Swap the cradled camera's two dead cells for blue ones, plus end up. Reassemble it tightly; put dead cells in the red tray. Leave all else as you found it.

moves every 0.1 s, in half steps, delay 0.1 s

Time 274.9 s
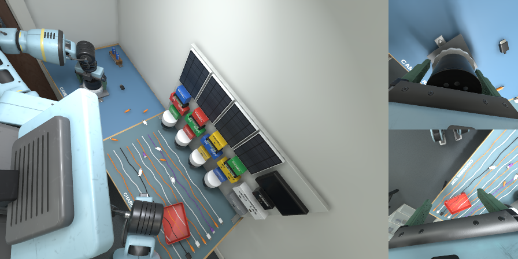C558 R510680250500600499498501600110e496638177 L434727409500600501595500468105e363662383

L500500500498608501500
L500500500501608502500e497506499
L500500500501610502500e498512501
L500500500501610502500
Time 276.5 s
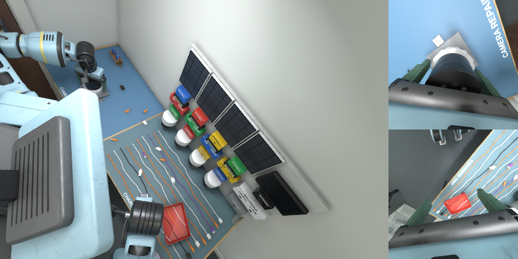C558 R510680250500600499498501600110e496639177 L434727409500600500404500529105e362667383

hold
L500500500500498500477
hold
hold
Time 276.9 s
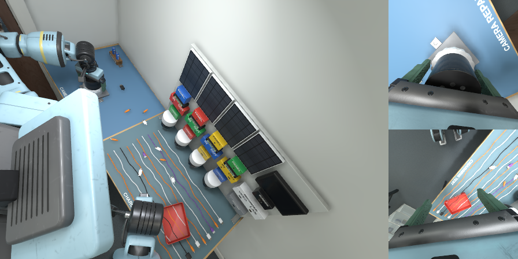C558 R510680250500600499498501600110e496639177 L434727409500600500405500532096e362667383

hold
hold
hold
L498500501500472500500e500502500
L498500501500438500500
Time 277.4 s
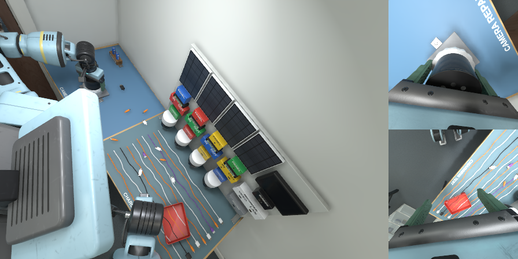C558 R510680250500600499498501600110e496639177 L435728409500600500403500524093e362667383

L498500501500414500500e500496500
L498500501499398498500e500500500
L500500500499390498500
L500500500499388498500e503494501
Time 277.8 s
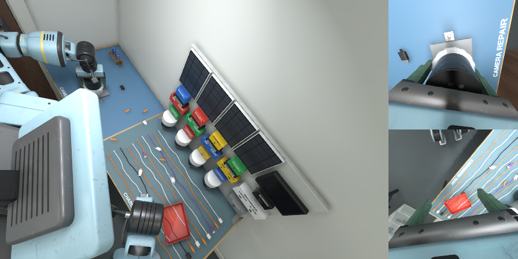C558 R510680250500600499498501600110e496638177 L434727409500600500407500463093e362666383

L500500500501388497500
L500500500501388497500e499500498
L500500500501390497500
L501500502501390497500e499496498
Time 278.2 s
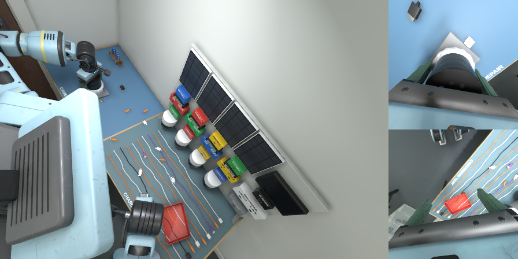C558 R510680250500600499498501600110e496638177 L434727408500600500476500403093e362664383

L501500502501390497500
L501498502502390499500e496494497
L501498502502390499500
L501498502499390498500e500494500
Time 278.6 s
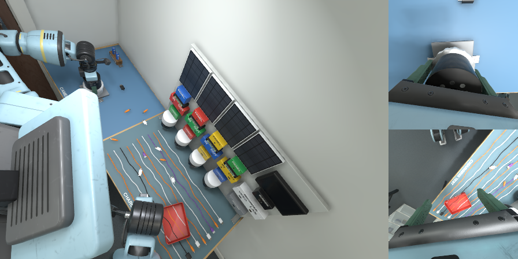C558 R510680250500600499498501600110e496639177 L434727408500600500556500417093e362663383

L499498503501390497500
L499498503501390497500e498490496
L499498503499390498500e499496498
L501496502500388496500
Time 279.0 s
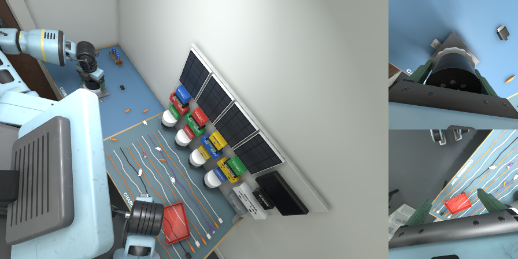C558 R510680250499600499498501600110e496639177 L434727408499600500599501485093e363661383

L499496503501388497500e498492496
L499496503501392497500
L499496503501406497500e495492496
L499496503503426496500
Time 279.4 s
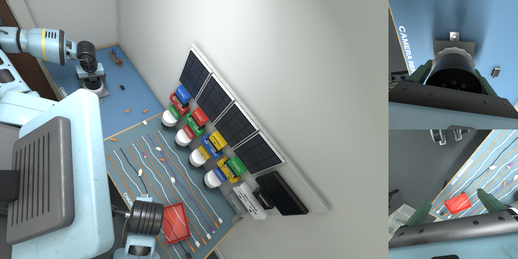C558 R510680250500600499498501600110e496638177 L435727408499600499580501560093e363659383

L499498503501458497500
hold
hold
hold
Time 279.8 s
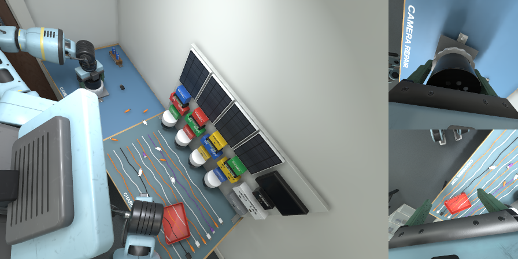C558 R510680250500600499498501600110e496638177 L434727409500600500568500574093e363658382

L498502501
L500504500501500502512
hold
hold
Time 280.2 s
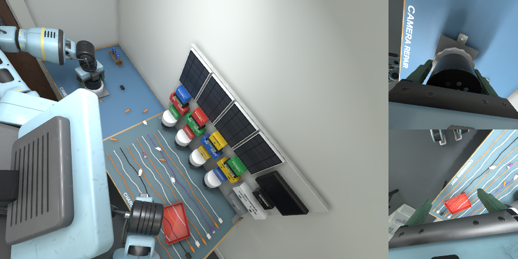C558 R510680250500600499498501600110e496638177 L434727409500600500568500574105e363658383

hold
L500498500
L500490500
L498482501
L498480501e496504497
